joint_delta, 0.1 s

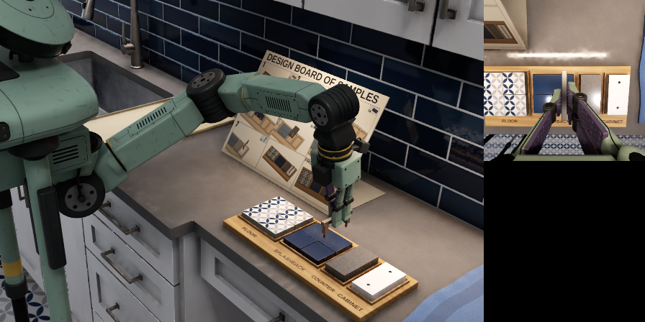R joints 13 119 84 77 74 103 -92, 574 -454 1020, 19 1 -98, 0 -100 -1, 8. Torso joints 576. Base. Camera -259 -1144 1681, 57 68 -46, 77 -63 3

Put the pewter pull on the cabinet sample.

R618487548365528502529492 B500500500
